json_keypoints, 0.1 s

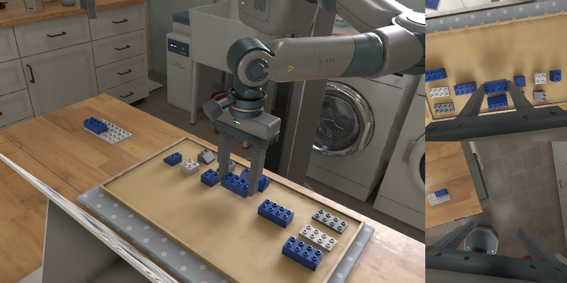R 654 -150 1114, 0 0 -100, 0 -100 0, 128. L 516 599 920, 0 0 -100, 42 -91 0, 63. Base. Camera 848 1099 1390, -40 -75 -53, -89 45 4
{"right": {"points": [654.2, -149.7, 1233.7, 654.4, -75.6, 1113.8, 654.3, -223.6, 1113.6]}, "left": {"points": [515.6, 599.6, 1039.9, 533.3, 561.8, 920.0, 498.9, 636.9, 919.7]}, "base": [0.0, 0.0, 0.000]}

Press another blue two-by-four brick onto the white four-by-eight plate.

{"right": {"points": [654.2, -150.0, 1233.7, 654.3, -75.8, 1113.8, 654.3, -223.8, 1113.6]}, "left": {"points": [535.1, 552.9, 1066.5, 549.9, 521.0, 946.6, 520.9, 584.3, 946.4]}}
